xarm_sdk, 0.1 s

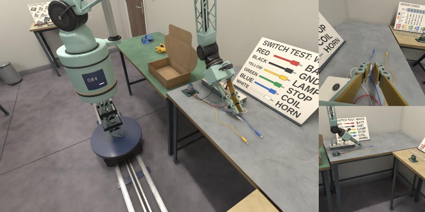R 732 573 48, 79 0 -62, -1 -100 0, 19. Base. Camera 1082 -14 613, -68 31 -67, 47 88 -6
arm.set_servo_cartesian([732.4, 573.4, 48.3, -180.0, -51.7, -0.4])
arm.set_gripper_position(93)
base.move(0.0, 0.0, 0.0)

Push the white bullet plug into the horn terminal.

arm.set_servo_cartesian([733.0, 573.0, 46.3, -179.9, -53.0, -0.5])
arm.set_gripper_position(64)
base.move(0.1, 0.0, 0.0)
